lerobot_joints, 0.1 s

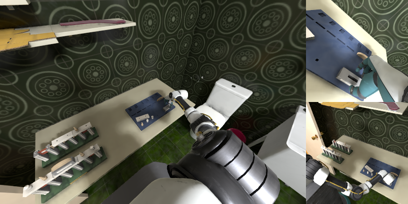R joints 15 42 63 53 -50 -23, 471 -555 61, 0 0 -100, 100 1 0, 28, tips 15 17 124, 15 76 125, 7 44 74, -10 40 66, -21 39 60. Torso joints 461. Base. Head -38 46. Camera 54 -56 764, 55 -43 -72, -62 -79 0
{"j1.pos": 15.5, "j2.pos": 41.6, "j3.pos": 63.3, "j4.pos": 53.3, "j5.pos": -50.1, "j6.pos": -23.4, "grip.pos": 29, "thumb_x.pos": 15.0, "thumb_y.pos": 17.3, "thumb_z.pos": 124.1, "index_x.pos": 15.4, "index_y.pos": 76.1, "index_z.pos": 125.4, "middle_x.pos": 6.6, "middle_y.pos": 43.6, "middle_z.pos": 73.6, "ring_x.pos": -9.8, "ring_y.pos": 40.1, "ring_z.pos": 66.0, "little_x.pos": -21.0, "little_y.pos": 39.0, "little_z.pos": 59.6, "t1.pos": 461.1, "forward.pos": 0.0, "left.pos": 0.0, "turn_left.pos": 0.0, "pan.pos": -38.1, "tilt.pos": 45.9}

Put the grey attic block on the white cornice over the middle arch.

{"j1.pos": 16.2, "j2.pos": 40.6, "j3.pos": 61.2, "j4.pos": 53.3, "j5.pos": -49.1, "j6.pos": -25.1, "grip.pos": 23, "thumb_x.pos": 15.0, "thumb_y.pos": 22.3, "thumb_z.pos": 124.1, "index_x.pos": 15.4, "index_y.pos": 71.1, "index_z.pos": 125.4, "middle_x.pos": 6.6, "middle_y.pos": 43.9, "middle_z.pos": 72.9, "ring_x.pos": -9.8, "ring_y.pos": 40.2, "ring_z.pos": 65.4, "little_x.pos": -21.3, "little_y.pos": 39.5, "little_z.pos": 59.2, "t1.pos": 461.1, "forward.pos": 0.0, "left.pos": 0.2, "turn_left.pos": 0.0, "pan.pos": -38.0, "tilt.pos": 45.9}
